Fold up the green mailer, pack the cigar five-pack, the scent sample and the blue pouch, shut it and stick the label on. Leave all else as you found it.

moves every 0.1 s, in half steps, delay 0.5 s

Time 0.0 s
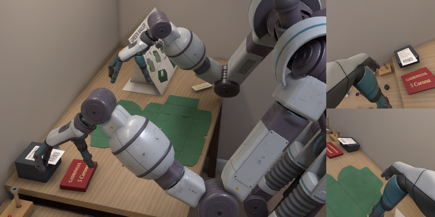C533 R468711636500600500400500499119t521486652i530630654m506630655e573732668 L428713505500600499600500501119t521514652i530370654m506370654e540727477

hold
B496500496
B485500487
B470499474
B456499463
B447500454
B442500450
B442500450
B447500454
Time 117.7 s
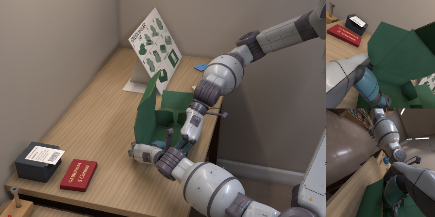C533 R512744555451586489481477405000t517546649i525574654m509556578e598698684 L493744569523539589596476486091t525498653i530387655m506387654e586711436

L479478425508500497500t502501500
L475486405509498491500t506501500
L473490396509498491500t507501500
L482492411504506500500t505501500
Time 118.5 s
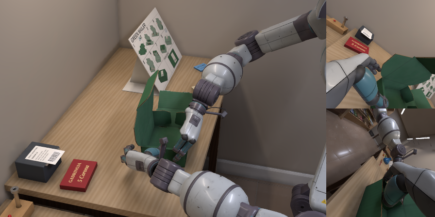C533 R512744555452587489481477404000t518546650i525574654m509556578e598698685 L487734547522531592596476486090t517497653i530386655m506387654e591703425

L530494497481546539500e477492506
L532494498481548539500e472490506
L534494499481548538500
L534492499481546538500
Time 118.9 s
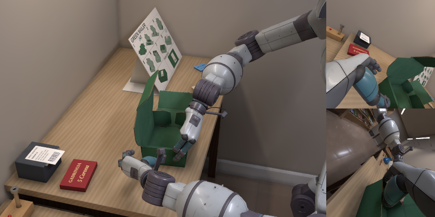C533 R512744555451587489481478404000t518546650i525574654m509556578e598698685 L488732535533539586594488469091t521498653i530386655m506387654e594704423

L531492500481546538500
L524488510481546539500
L511480528481546539500
L501476543480546537500
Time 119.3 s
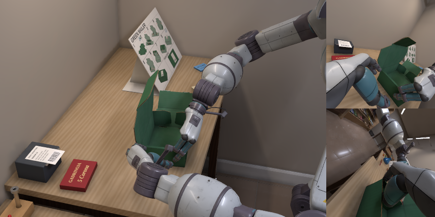C533 R512744555451587489481478404000t518546650i525574654m509556578e598698685 L496731534545561565579507439091t521498653i530386655m506387654e589701424

L494474548480546537500
L495480555481546538500
L499494566481546538500
L501510579481544539500
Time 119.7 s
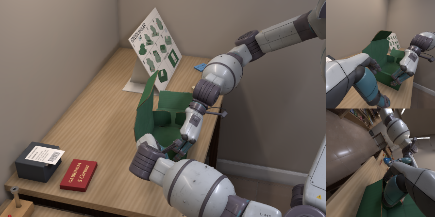C533 R512744555451587489481478404000t518546650i525574654m509556578e598698685 L502729533541582540550517415091t521498653i530386655m506387654e584698425

L502518586481544539500
L502516572485536531500
L499508538495518515500
L498502508500504504500
